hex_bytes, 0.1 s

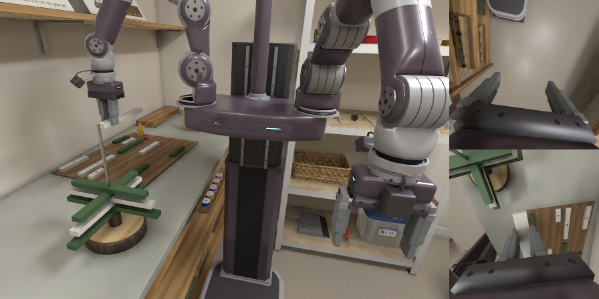R -360 248 800, -1 100 1, -96 -2 28, 23. L 241 292 323, 0 100 0, 98 0 -22, 94. Base. Camera 531, 1 39 92, 100 -2 0

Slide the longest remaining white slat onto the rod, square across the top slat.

8D777874C80280C7EFFFF800800800800800800000800800800
